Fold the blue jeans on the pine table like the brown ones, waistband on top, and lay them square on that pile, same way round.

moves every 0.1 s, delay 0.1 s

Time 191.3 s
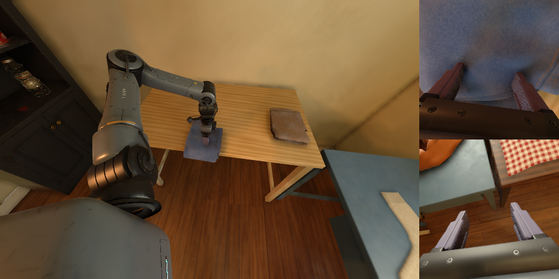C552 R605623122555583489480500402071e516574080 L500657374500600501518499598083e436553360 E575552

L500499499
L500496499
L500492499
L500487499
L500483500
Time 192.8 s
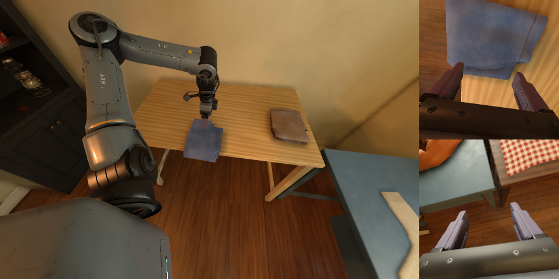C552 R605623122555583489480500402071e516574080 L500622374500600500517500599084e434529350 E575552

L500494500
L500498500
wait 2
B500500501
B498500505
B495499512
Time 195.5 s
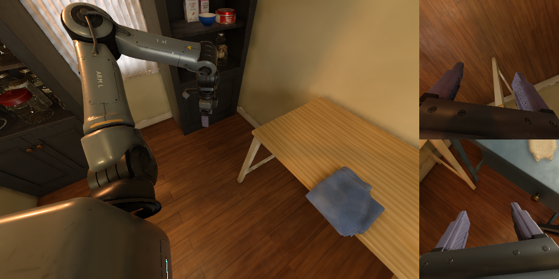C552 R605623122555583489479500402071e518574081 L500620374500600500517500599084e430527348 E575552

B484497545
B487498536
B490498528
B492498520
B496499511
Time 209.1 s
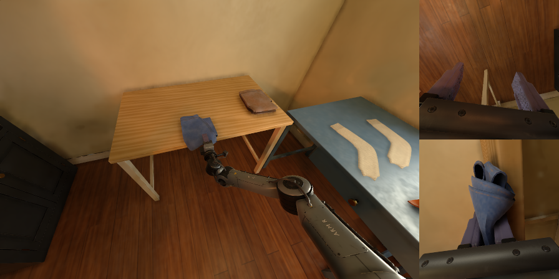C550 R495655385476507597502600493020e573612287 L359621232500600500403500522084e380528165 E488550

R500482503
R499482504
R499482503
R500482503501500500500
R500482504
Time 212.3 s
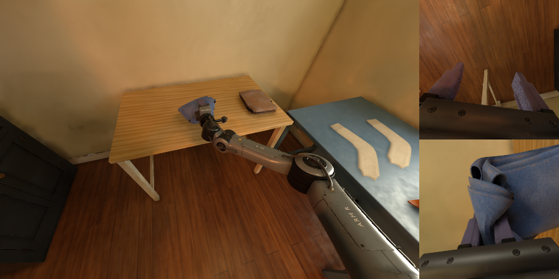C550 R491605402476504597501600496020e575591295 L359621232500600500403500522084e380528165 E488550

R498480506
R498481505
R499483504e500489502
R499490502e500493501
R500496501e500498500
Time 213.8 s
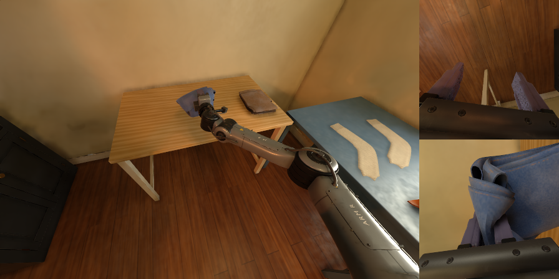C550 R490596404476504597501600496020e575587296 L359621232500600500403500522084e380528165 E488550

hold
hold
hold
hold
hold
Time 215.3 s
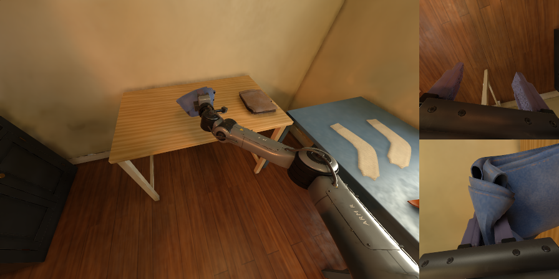C550 R490596404476504597501600496020e575587296 L359621232500600500403500522084e380528165 E488550

hold
hold
hold
hold
hold
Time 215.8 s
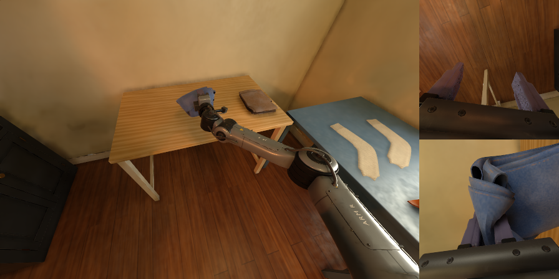C550 R490596404476504597501600496020e575587296 L359621232500600500403500522084e380528165 E488550

R502497504
R505495508
R508493512
R510491514
R511490515
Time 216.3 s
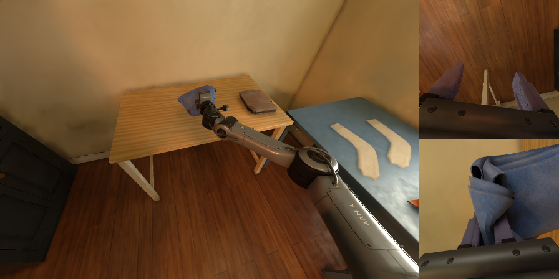C550 R493594408476504597501600496020e574586296 L359621232500600500403500522084e380528165 E488550

R511491515
R511491515
R510491515
R508493512
R506495508
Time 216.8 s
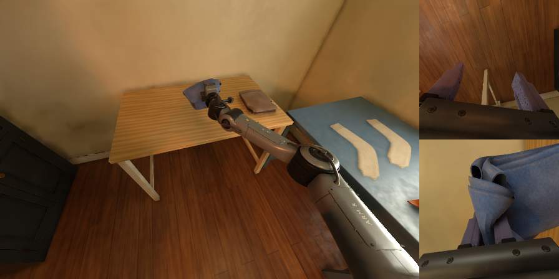C550 R499589416476504597501600496020e573584297 L359621232500600500403500522084e380528165 E488550

hold
hold
hold
hold
B501498500
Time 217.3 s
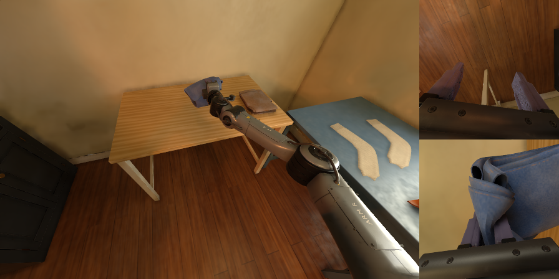C550 R500589418476504597501600496020e573584297 L359621232500600500403500522084e380528165 E488550

B505493500
B510485500
B515476499
B520468499
R502498502 B524462500
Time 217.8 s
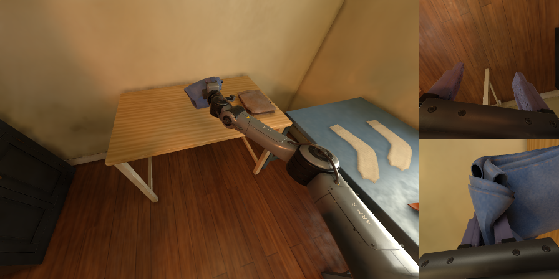C550 R500589418476504597500600496020e575584298 L359621232500600500403500523084e382528167 E488550

B528456500
B531451499
B533447499
B534445499
B536444500
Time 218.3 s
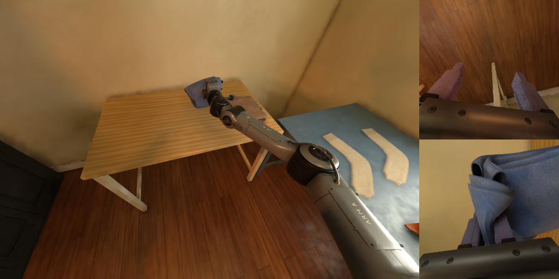C550 R500589418476504597500600496020e575583299 L359621232500600500403500522084e383528167 E488550

B536443500
B535443499
B534446499
B533449499
B530453500
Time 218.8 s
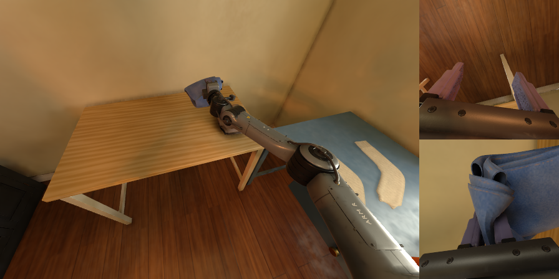C550 R500589418476504597501600496020e575584299 L359621232500600500403500522084e382528167 E488550

B526458500
B522465500
B518472499
B513479499
B508487500
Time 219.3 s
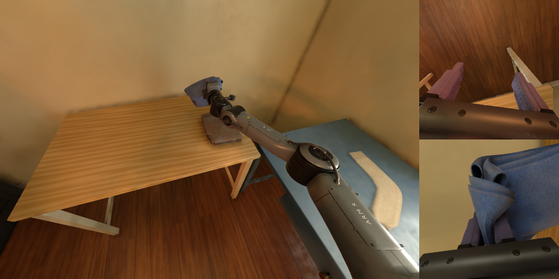C550 R500589418476504597501600496020e573584297 L359621232500600500403500522084e381528165 E488550

hold
hold
hold
hold
hold
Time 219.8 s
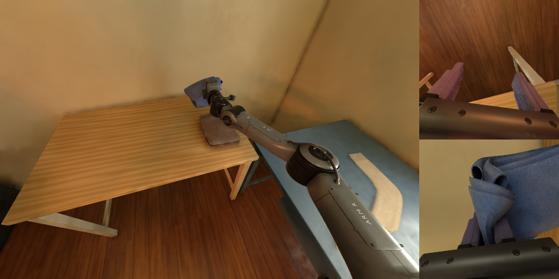C550 R500589418476504597500600496020e573583297 L359621232500600500403500522084e380528165 E488550

hold
hold
hold
hold
hold
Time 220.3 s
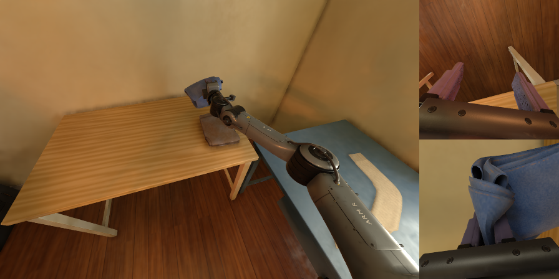C550 R500589418476504597501600496020e573583297 L359621232500600500403500522084e380528165 E488550

hold
hold
hold
hold
hold
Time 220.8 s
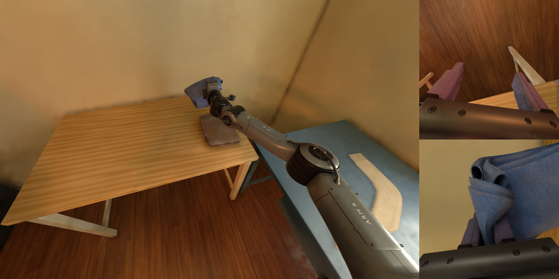C550 R500589418476504597501600496020e573583297 L359621232500600500403500522084e380528165 E488550

hold
hold
hold
hold
hold
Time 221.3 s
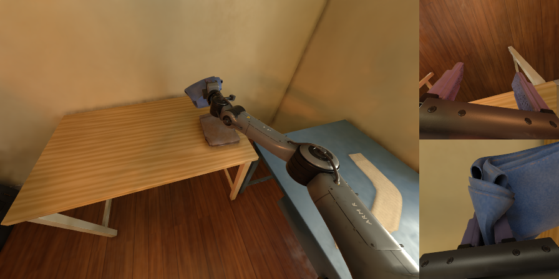C550 R500589418476504597501600496020e573583297 L359621232500600500403500522084e380528165 E488550

hold
hold
hold
hold
hold
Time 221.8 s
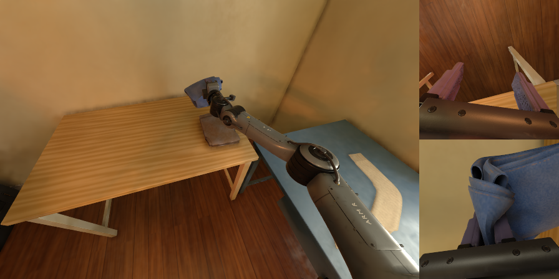C550 R500589418476504597501600496020e573583297 L359621232500600500403500522084e380528165 E488550

hold
hold
hold
hold
hold
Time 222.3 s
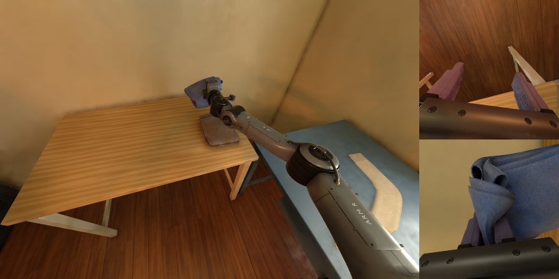C550 R500589418476504597501600496020e573583297 L359621232500600500403500522084e380528165 E488550

hold
hold
hold
R499505504
R499511507
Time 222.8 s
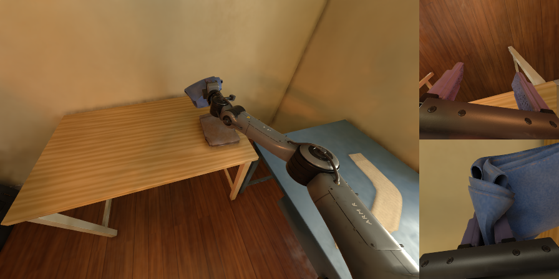C550 R500589418476504597500600496020e572584297 L359621232500600500403500522084e380528165 E488550

R498514507
R498513507
R499513506
R500513504
R500514503
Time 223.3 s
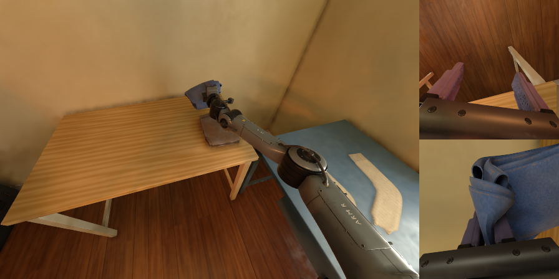C550 R499597422476504597501600496020e566587296 L359621232500600500403500522084e380528165 E488550

R500514502
R501515500500499500500
R501516500
R502515500500500499500
R501513499
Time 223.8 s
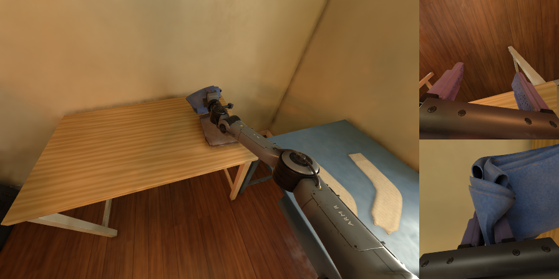C550 R499606422475504597501600496020e563591295 L359621232500600500403500522084e380528165 E488550

R503510498499500500500
R504508496
R506505493
R507505490500500500500
R508505488
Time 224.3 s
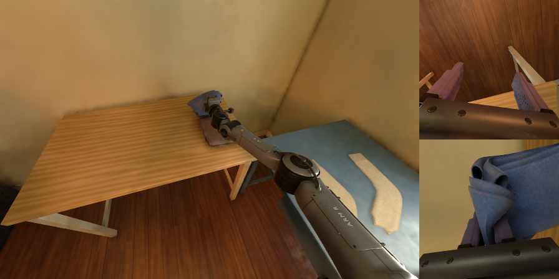C550 R502611419476506597501600494020e569593295 L359621232500600500403500522084e380528165 E488550

R509505487499500499500
R509505488
R509505489499500500500
R510506489499500500500e519499498
R510506488499500500500
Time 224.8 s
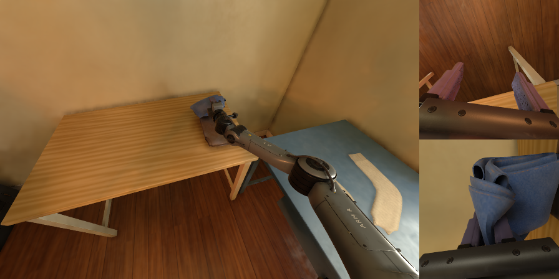C550 R506614412476508597502600492020e581595294 L359621232500600500403500522084e380528165 E488550

R511506488499500499500
R510507488499500499500
R507503493
R502500498
R500499501500500500500
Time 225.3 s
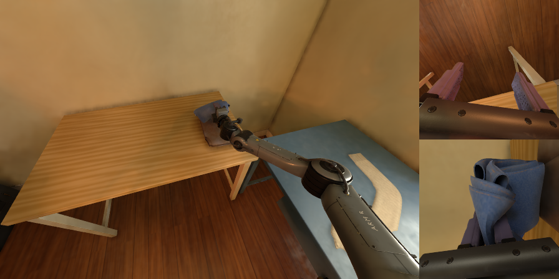C550 R511617407476510596503599490020e588595292 L359621232500600500403500522084e380528165 E488550

R499499501
hold
R500499500
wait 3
R501500499
R504502495499500500500
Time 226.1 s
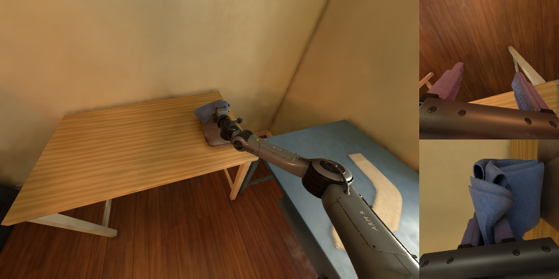C550 R511617407476510596502599490020e588595292 L359621232500600500403500522084e380528165 E488550

R507505491498500499500
R509507490498500499500
R509508490
R508509490498500500500
R508510491498500499500
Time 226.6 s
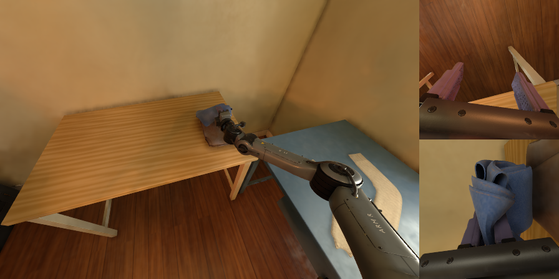C550 R515621401475514596503599486020e595596290 L359621232500600500403500522084e380528165 E488550

R509510492498501499500
R508511491498501499500
R508513491497500499500
R508515492497500499500
R507515493497500499500
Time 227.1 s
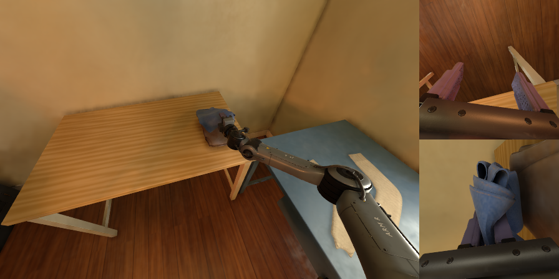C550 R520628397476519595505598481020e600598288 L359621232500600500403500522084e380528165 E488550

R507515494497500499500
R506516494497500499500
R505516494e503501499
R504515495498501499500
R504515496497501499500
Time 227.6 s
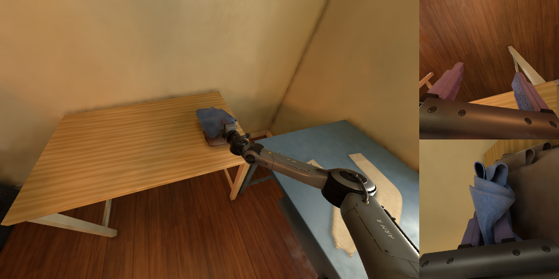C550 R522637393476524594506597477020e603599286 L359621232500600500403500522084e380528165 E488550

R504516496497500499500
R504516497498500499500
R502511498
hold
hold
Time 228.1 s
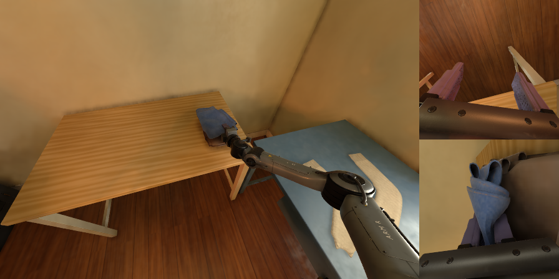C550 R524643392477527593507596474019e603601285 L359621232500600500403500522084e380528165 E488550

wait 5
R501501499
R501501497499501500500
R502501496499502500500
R502501496500502500500
R501501497500502499500
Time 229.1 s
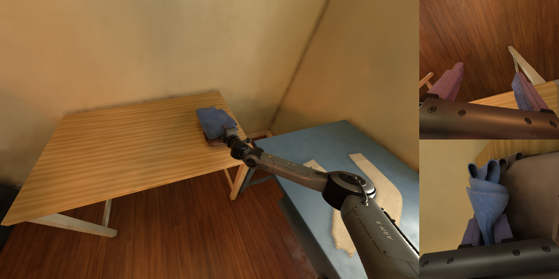C550 R524643391478528593506596473019e604601285 L359621232500600500403500522084e380528165 E488550

R501501496500502499500
R501501496500502500500
R502501496500502500500
R502502496500502500500
R502502495500502500500
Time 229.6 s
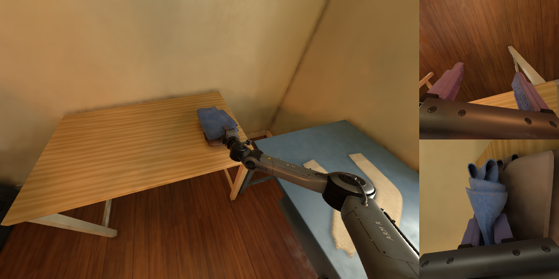C550 R525643389481527594506596473019e604602284 L359621232500600500403500522084e380528165 E488550

R502502495
R502502495499502499500
hold
R501502497
hold
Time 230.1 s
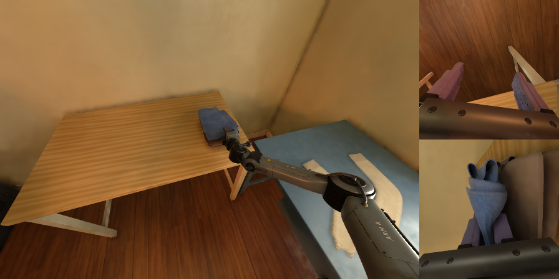C550 R525643388483527595505596473019e604602284 L359621232500600500403500522084e380528165 E488550

hold
R501502497500500500500
R501502495
R502502494499499499500
R502502493
R502502493499499500500
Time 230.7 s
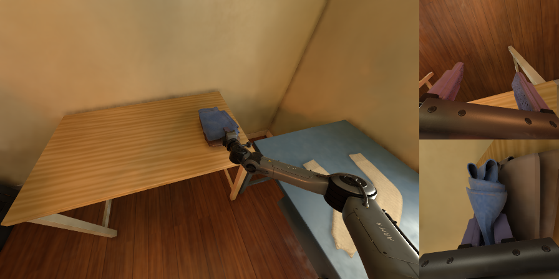C550 R526643387482527595505596473019e605602284 L359621232500600500403500522084e380528165 E488550

R501502494
R501502496500499499504
hold
hold
R501502497499500500500
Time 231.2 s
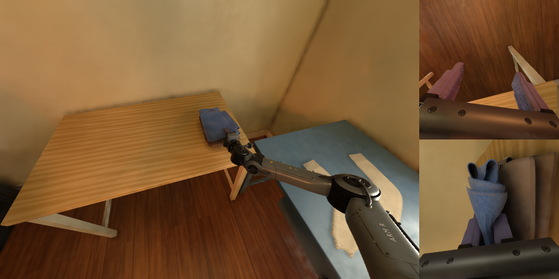C550 R526644385481527594506596474019e606602283 L359621232500600500403500522084e380528165 E488550

hold
hold
R500502498
hold
R500502498500500500510
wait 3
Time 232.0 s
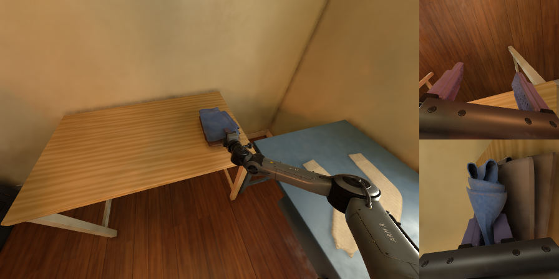C550 R526643385481526594505596474020e606602283 L359621232500600500403500522084e380528165 E488550

hold
hold
R500504497498500499505
R500502498
R500502498498500500507
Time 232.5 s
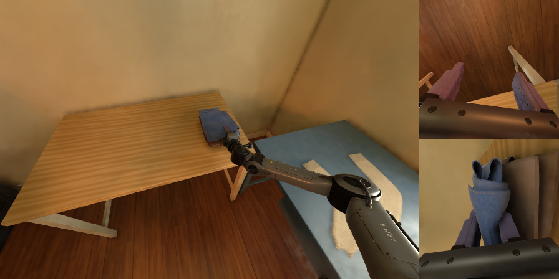C550 R526643385481527594505596474032e607602283 L359621232500600500403500522084e380528165 E488550

R500500499498500500500
R500500499497500499500
hold
hold
R500501497499500500500
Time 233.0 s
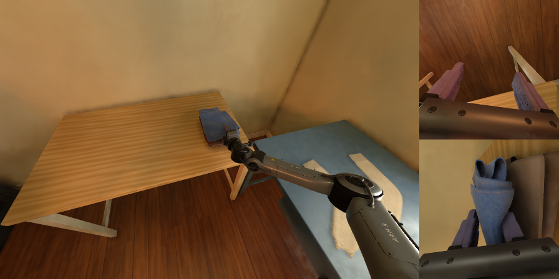C550 R526641386481529594506596472038e607601283 L359621232500600500403500522084e380528165 E488550

R501501494498500500500
R501502493497500499500
R501502494497500499500
R501502494497500499500
R502502493497500500500
